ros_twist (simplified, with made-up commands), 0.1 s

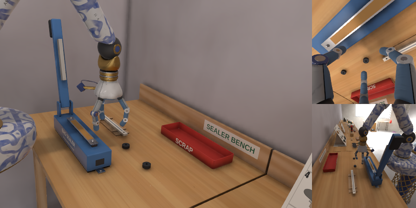R 451 -23 103, 0 0 -100, 90 43 0, 88, tips 0 -56 147, 43 25 147, -43 25 147. Base. Camera 57 -813 490, 57 75 -33, 81 -57 9

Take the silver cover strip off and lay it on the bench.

twist: {linear: {x: -0.072, y: 0.036, z: 0.010}, angular: {x: -0.04, y: 0.02, z: -0.42}}
gripper: {position: 0.069}
thumb: {thumb_x: 0.000, thumb_y: 0.024, thumb_z: 0.000}
index: {index_x: -0.025, index_y: -0.015, index_z: -0.040}
middle: {middle_x: 0.030, middle_y: -0.023, middle_z: -0.040}
cmd_vel: {linear: {x: 0.000, y: 0.000}, angular: {z: 0.00}}
